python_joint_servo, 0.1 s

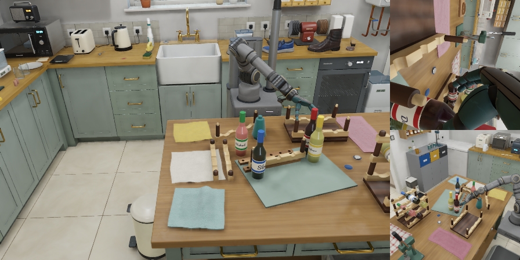R joints 46 35 72 111 -165 -5 66, 553 200 162, 74 3 -67, 1 100 6, 75, tips 12 -5 104, 20 83 105, 5 83 106. Torso joints 579. Base. Camera 1899 -311 908, -86 -2 -51, 0 100 -4
arm.servo_j([0.804, 0.612, 1.261, 1.937, -2.880, -0.079, 1.157])
arm.gripper.move(0.075)
arm.move_thumb(0.012, -0.005, 0.104)
arm.move_index(0.020, 0.083, 0.105)
arm.move_middle(0.005, 0.083, 0.106)
torso.move(0.579)
base.move(0.000, 0.000, 0.000)

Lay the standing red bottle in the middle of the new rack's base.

arm.servo_j([0.739, 0.718, 1.193, 1.864, -2.896, -0.144, 0.975])
arm.gripper.move(0.076)
arm.move_thumb(0.013, -0.005, 0.105)
